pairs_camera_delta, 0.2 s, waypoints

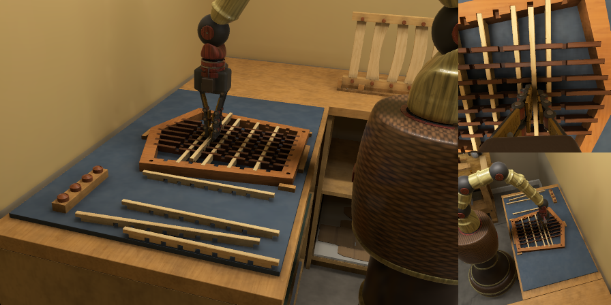R -48 -60 1252, -3 91 42, -96 -15 24, 9. Base. Camera 537, 4 -90 -42

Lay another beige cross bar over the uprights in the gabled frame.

position x=+0 y=+0 z=-1 rotation rx=+0.0 ry=+0.1 rz=-0.2 grip=+10 | base forward=+0 left=+0 turn_left=+0.0
